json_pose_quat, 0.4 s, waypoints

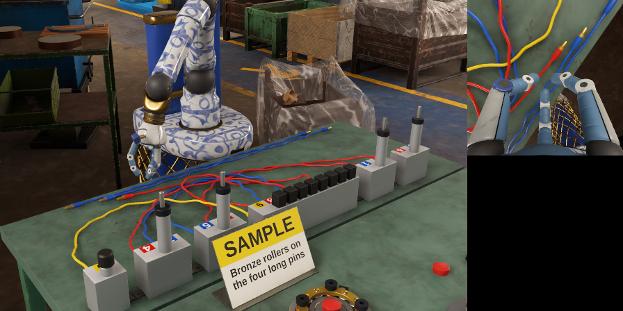R 338 -386 69, 0 -26 -97, -100 -2 0, 23, tips 0 -20 147, 17 10 147, -17 10 146. Base. Camera 1649 -1074 764, -72 56 -40, 61 79 -1
{"arm": {"position": [0.338, -0.386, 0.069], "rotation": [0.091, 0.709, -0.693, 0.093], "gripper": 0.023, "thumb": [0.000, -0.020, 0.147], "index": [0.017, 0.010, 0.147], "middle": [-0.017, 0.010, 0.146]}, "base": [0.000, 0.000, 0.000]}

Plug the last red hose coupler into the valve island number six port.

{"arm": {"position": [0.331, -0.401, 0.057], "rotation": [0.097, 0.699, -0.702, 0.094], "middle": [-0.017, 0.009, 0.146]}}
